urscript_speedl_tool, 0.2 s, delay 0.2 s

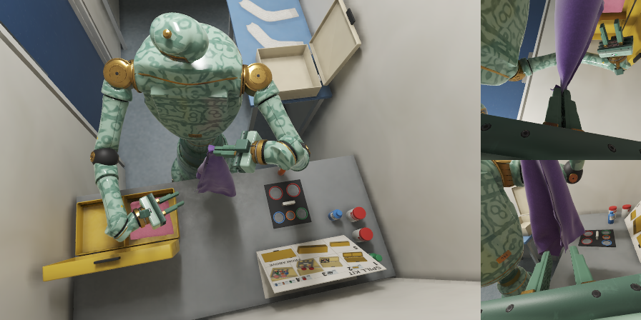R -156 996 236, 82 24 52, 53 0 -85, 29. L -12 758 327, -86 48 20, -23 -1 -97, 2. Base. Camera 1304, 6 93 37, 100 -7 0

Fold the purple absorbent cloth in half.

speedl(in_tool([0.006, -0.003, 0.093, -0.02, -0.07, 0.00]), a=5) # right
rq_move(187) # right
speedl(in_tool([0.000, 0.000, 0.000, 0.00, 0.00, 0.00]), a=5) # left
rq_move(255) # left
set_base([0.000, 0.000, 0.00])
